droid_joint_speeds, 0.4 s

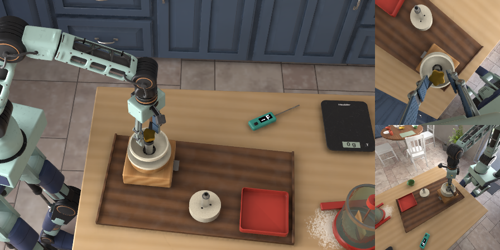R joints -11 16 2 97 0 67 -139, 488 101 1118, -1 1 -100, -49 -87 -1, 55. Torso joints 393. Camera 828 -855 2551, -13 57 -81, 97 25 2

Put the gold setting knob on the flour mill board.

[-0.21, 0.01, -0.25, -0.01, 0.08, 0.00, 1.99, 0.60, 0.000]
